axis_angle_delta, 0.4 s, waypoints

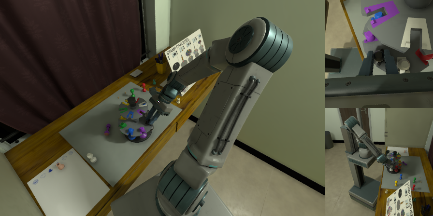R 389 -63 120, -3 66 -75, 100 4 0, 21. Base. Camera -9 109 697, 56 -34 -75, -52 -85 0

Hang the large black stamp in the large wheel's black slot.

position: 0.0 0.1 -0.5; rotation: 0.54 -0.41 -0.73 0.1; gripper: 3.1
base: 0.0 0.0 0.0
